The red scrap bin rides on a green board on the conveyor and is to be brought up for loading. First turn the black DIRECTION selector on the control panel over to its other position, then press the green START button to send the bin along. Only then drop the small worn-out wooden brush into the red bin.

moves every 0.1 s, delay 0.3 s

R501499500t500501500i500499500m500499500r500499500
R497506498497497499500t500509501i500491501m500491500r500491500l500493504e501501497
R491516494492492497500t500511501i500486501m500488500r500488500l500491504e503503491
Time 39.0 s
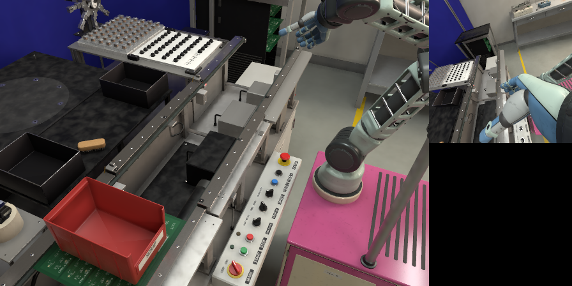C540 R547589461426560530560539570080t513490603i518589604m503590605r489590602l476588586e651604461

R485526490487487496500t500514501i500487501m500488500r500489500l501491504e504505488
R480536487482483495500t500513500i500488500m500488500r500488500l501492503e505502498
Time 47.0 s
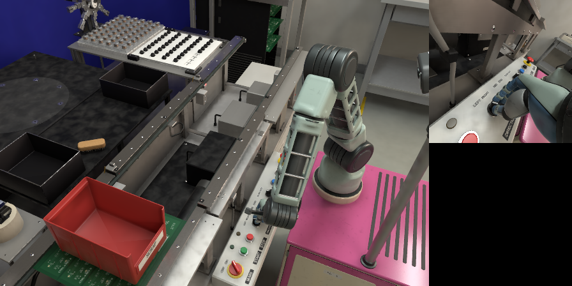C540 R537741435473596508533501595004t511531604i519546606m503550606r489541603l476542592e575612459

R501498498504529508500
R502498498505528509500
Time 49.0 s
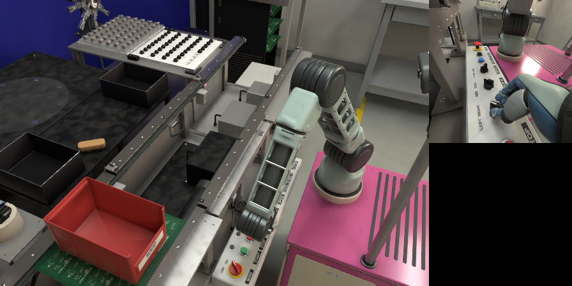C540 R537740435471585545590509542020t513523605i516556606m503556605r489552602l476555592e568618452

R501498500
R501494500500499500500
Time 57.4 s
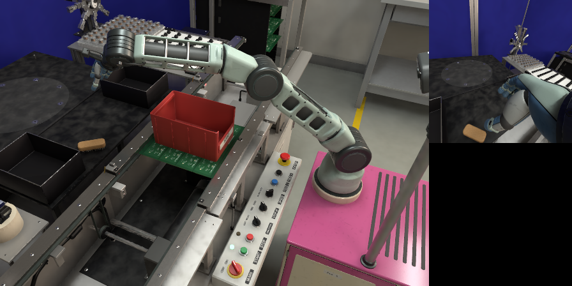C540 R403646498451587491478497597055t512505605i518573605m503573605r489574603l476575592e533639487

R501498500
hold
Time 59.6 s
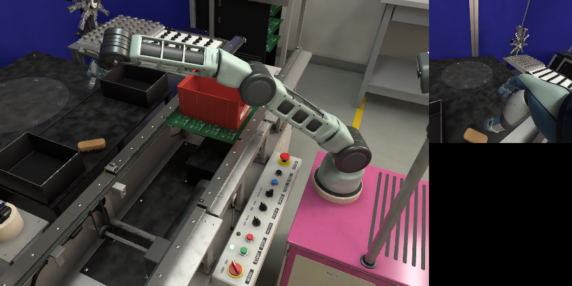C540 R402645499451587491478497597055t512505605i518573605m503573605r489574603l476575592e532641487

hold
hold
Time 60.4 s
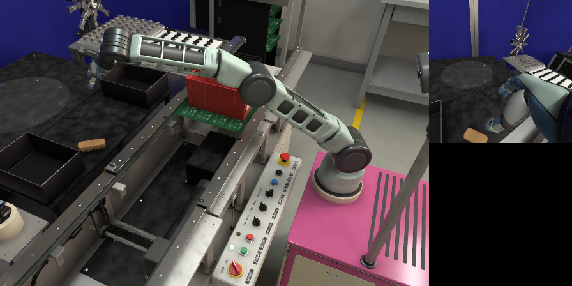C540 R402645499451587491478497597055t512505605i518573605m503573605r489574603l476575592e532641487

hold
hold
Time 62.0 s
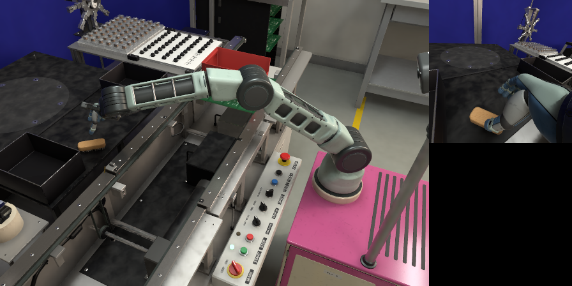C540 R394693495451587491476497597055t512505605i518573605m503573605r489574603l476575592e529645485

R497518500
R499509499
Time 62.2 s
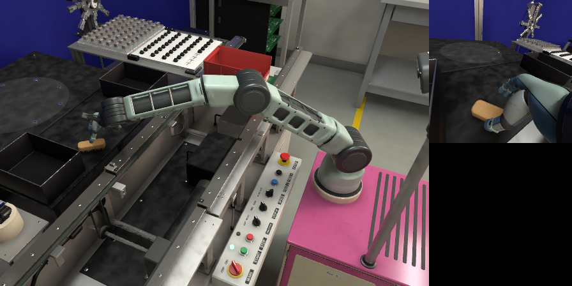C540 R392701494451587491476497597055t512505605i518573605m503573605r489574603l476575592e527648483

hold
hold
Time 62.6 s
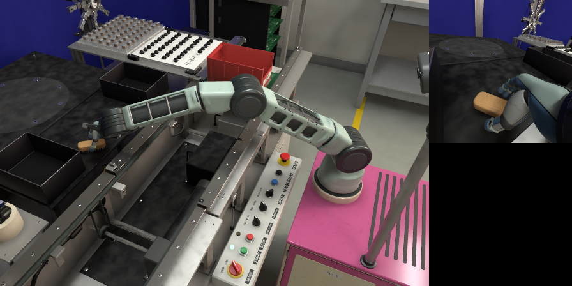C540 R391706494451587491476497597055t512505605i518573605m503573605r489574603l476575592e525650483

hold
hold
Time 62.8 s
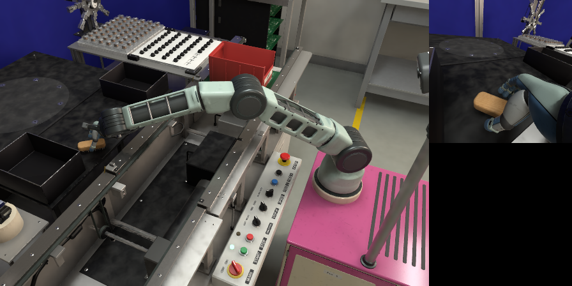C540 R391706494451587491476497597055t512505605i518573605m503573605r489574603l476575592e525650483

hold
hold
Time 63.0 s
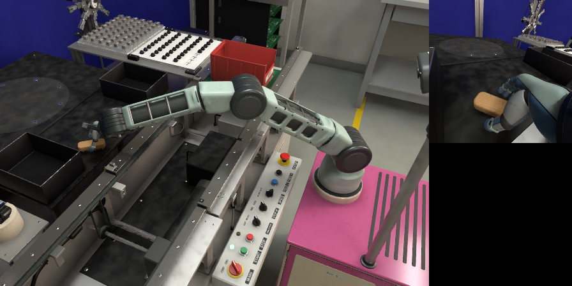C540 R391706494451587491476497597055t512505605i518573605m503573605r489574603l476575592e525650483

hold
Rt500504500i500495500m500495500r500496500l500496500
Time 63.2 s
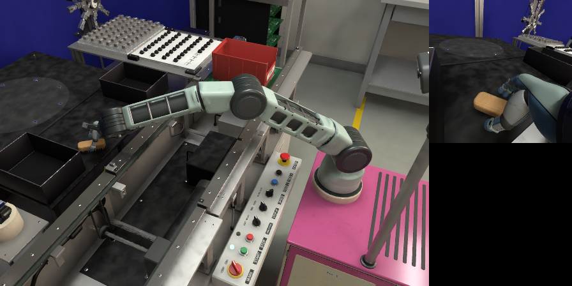C540 R391706494451587491476497597055t512505605i518573605m503573605r489574603l476575592e525650483

hold
Rt500504500i500495500m500495500r500496500l500496500
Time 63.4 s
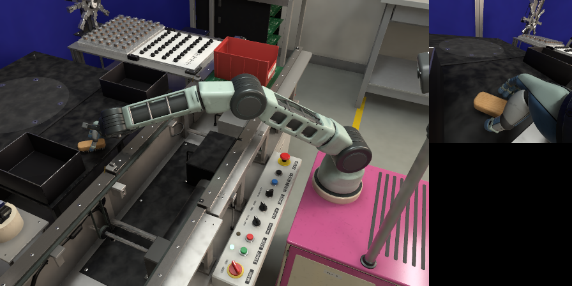C540 R391706494451587491476497597055t512505605i518573605m503573605r489574603l476575592e525650483

Rt500504500i500495500m500495500r500495500l500496500
Rt500504500i500495500m500495500r500495500l500496500
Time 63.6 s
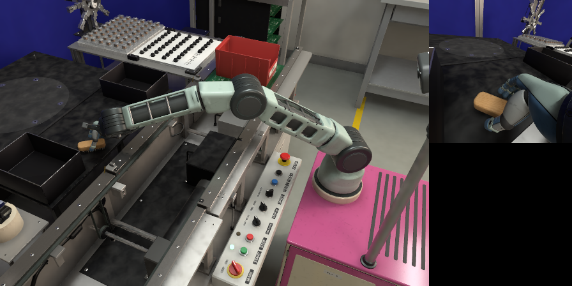C540 R391706494451587491476497597049t513508605i518569605m503570605r489571603l477571592e525650483

Rt500504500i500495500m500495500r500495500l500496500
Rt500504500i500495500m500495500r500495500l500496500
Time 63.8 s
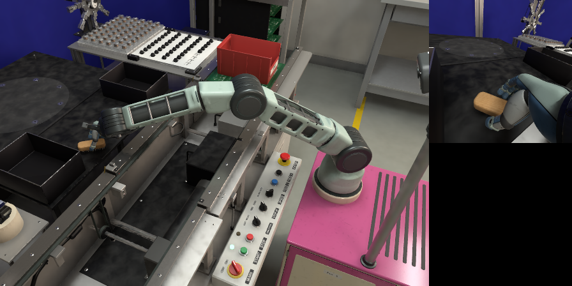C540 R391706494451587491476497597045t513509605i518567605m503567605r489569603l477569592e525650483

Rt500504500i500495500m500495500r500494500l500496500
Rt500504500i500495500m500495500r500494500l500496500
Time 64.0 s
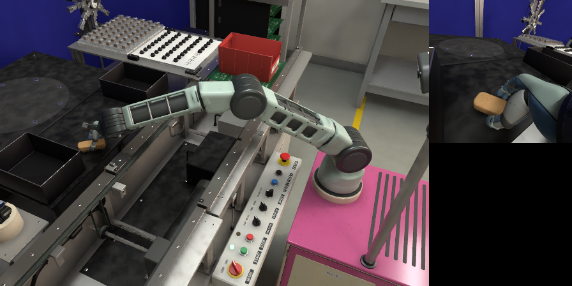C540 R391706494451587491476497597039t513512605i518564605m503564605r489566603l477567592e525650483

Rt500505500i500495500m500495500r500494500l500496500
Rt500500499i500495500m500500499r500494500l500495500
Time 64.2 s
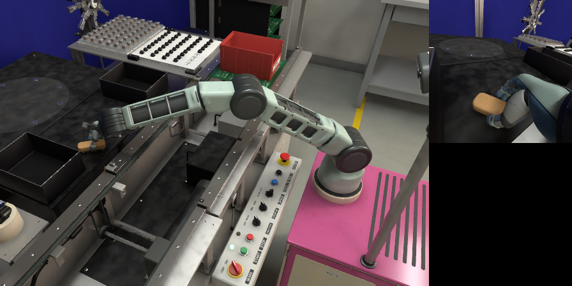C540 R391706494451587491476497597034t513514605i518561605m504561605r489562603l477564592e525650483

Ri500495500m500501500r500499499l500495500
Rt500504500i500499500m500499500r500498499l500493500
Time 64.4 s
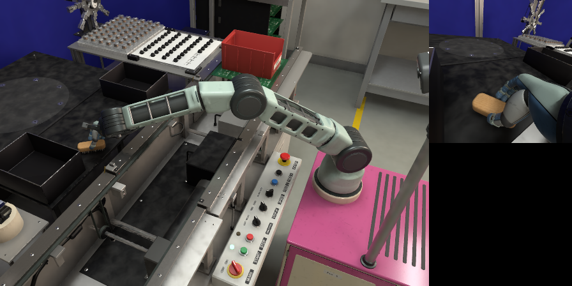C540 R391706494451587491476497597031t513515605i518558605m503559606r489559603l476562592e525650483

Rt500514498i500497498m500496499r500498499
Rt501521496i500493498m500494499r500498500
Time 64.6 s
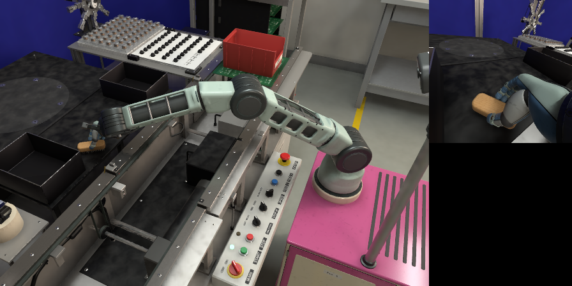C540 R391706494451587491476497597031t513513604i518555606m503560605r489557603l476558592e525650483

Rt501524494i500490497m500493498l501498499
R501496500t500522494r501496499
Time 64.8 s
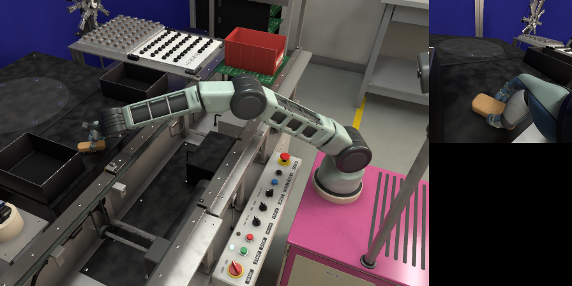C540 R391706494451587491476497597029t513515605i518555605m503559605r489557602l476555592e526650483

R503487501t500518495i499491497m500493498l501498500
R507473502t500519494l501499500
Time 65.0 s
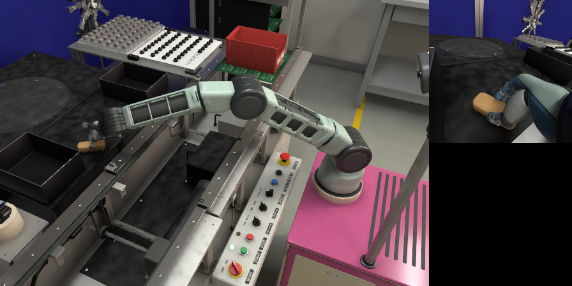C540 R391706494451586490476497597022t515521604i518553605m503558605r489557602l476554592e526650483

R510459502i499491497
R511454502l500499500
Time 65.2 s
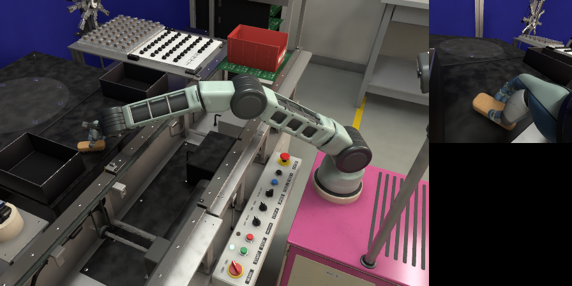C540 R391704494451587491476497597022t515521604i518553605m503557605r490556602l477554592e526649483

R511455502
R509464501e509488499
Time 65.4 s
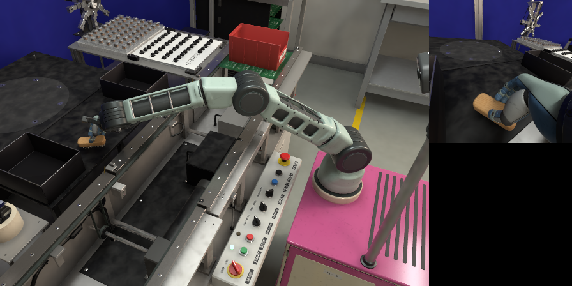C540 R393696494451587491476497597021t515521604i517553605m503557605r490556602l477553592e529645485

R505481500
R502493499
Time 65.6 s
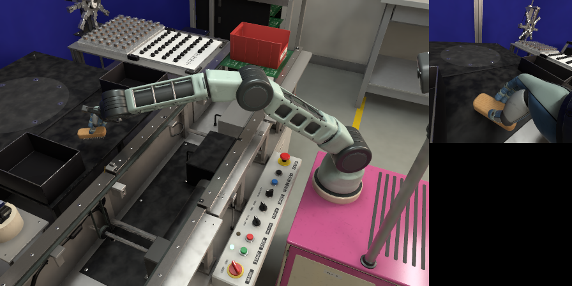C540 R395686495451587491476497597021t515521604i517553605m503557605r490556602l476553592e531642486

hold
hold
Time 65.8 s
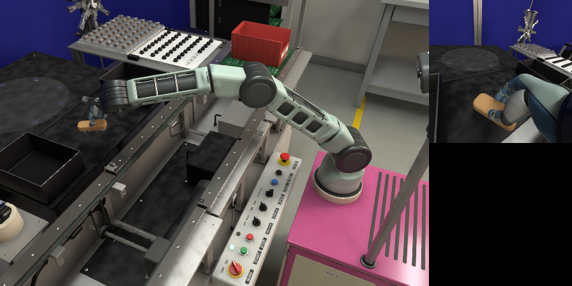C540 R396681495451587490476497597021t515521604i517553605m503557605r490556602l476553592e532640485

R511489510501502501500
R523478519501503501500
R531470525501504502500
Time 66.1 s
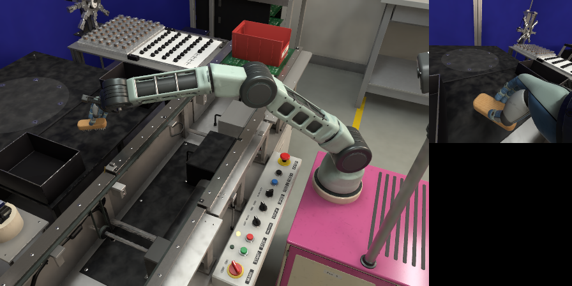C540 R396681495451587491476497597021t515521604i517553605m503557605r490556602l476553592e532640485

R534469528501505502500
R536468530502506501500
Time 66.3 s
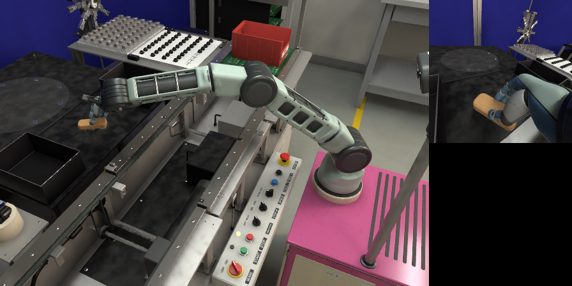C540 R399679498450586492478496597021t515521604i517553605m503557605r490556602l476553592e537635486

R536469531502506501500
R536472530501505501500
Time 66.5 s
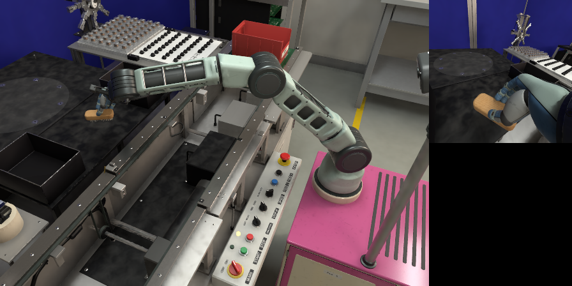C540 R406672503449586494481495598021t515521604i517553605m503557605r490556602l476553592e544628488

R538472531501506500500e532477505
R538475532501506500500e531479504
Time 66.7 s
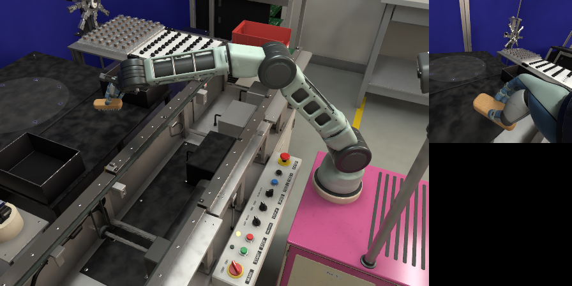C540 R414666510448585498486494599021t515521604i517553605m503557605r490556602l476553592e551622490

R539478532501505500500e531481506
R540480535501506500500
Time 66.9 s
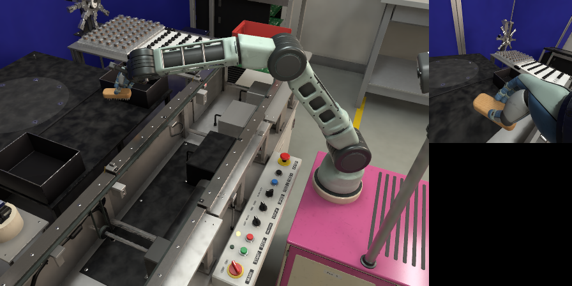C540 R422660518447585500490493599021t515521604i517553605m503557605r490556602l476553592e558616492

R540482533501506500500
R541484534501506499500
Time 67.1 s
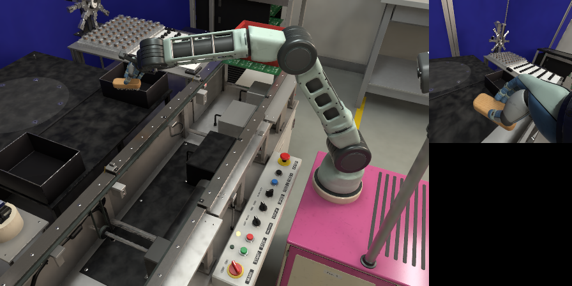C540 R430655525447585503494492600021t515521604i517553605m503557605r490556602l476553592e565612493

R541486534501505499500
R540489535501505499500
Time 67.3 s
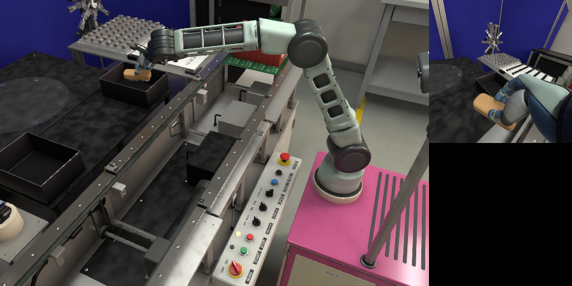C540 R438651532447585506498491600021t515521604i517553605m503557605r490556602l476553592e572608495

R541490535501506499500
R541492535500506499500
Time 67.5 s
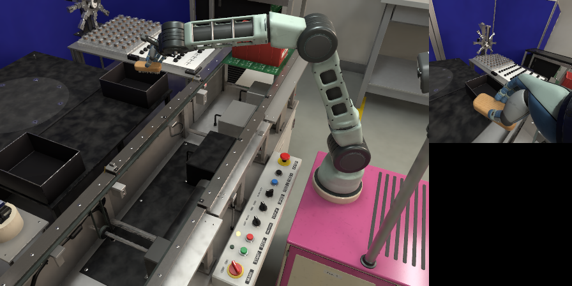C540 R447648540448585509503491600021t515521604i517553605m503557605r490556602l476553592e579605496

R541493535500506498500
R541493534501505498500
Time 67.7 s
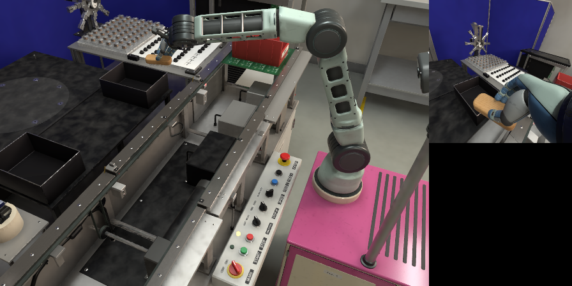C540 R456646548449585512506490599021t515521604i517553605m503557605r490556602l476553592e585603498

R542493535501505499500
R542493536500506499500
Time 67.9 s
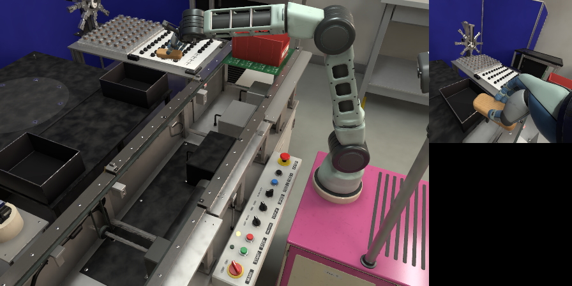C540 R465644556450585514511490599021t515521604i517553605m503557605r490556602l476553592e591601499

R541494535500506498500
R541494535499505498500
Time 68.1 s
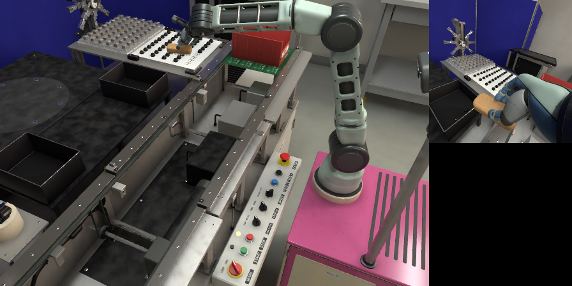C540 R474643564452586516514489598021t515520604i517553605m503557605r490556602l476553592e596600499

R542495535499505498500
R542496536499505498500
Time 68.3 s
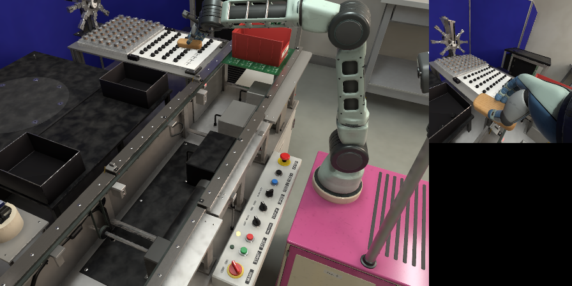C540 R483642573453586519519489598021t515520604i517553605m503557605r490556602l476553592e601599500

R542497535498504499500
R541498535497504499500
